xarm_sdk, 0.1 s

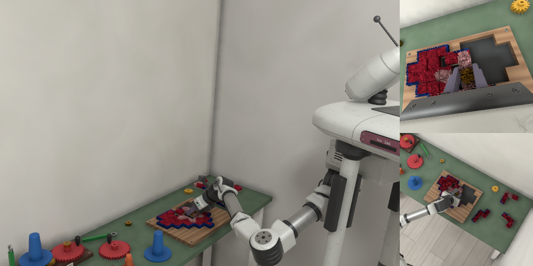R 708 321 33, 61 26 -74, 39 -92 0, 29. Base. Camera -539 1036 814, 83 -48 -29, -49 -87 6
arm.set_servo_cartesian([707.5, 320.8, 32.9, -179.8, -42.0, 23.0])
arm.set_gripper_position(228)
base.move(0.0, 0.0, 0.0)

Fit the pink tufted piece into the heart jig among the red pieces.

arm.set_servo_cartesian([708.0, 320.7, 26.6, -179.9, -42.0, 23.1])
arm.set_gripper_position(189)
base.move(0.1, 0.1, 0.0)
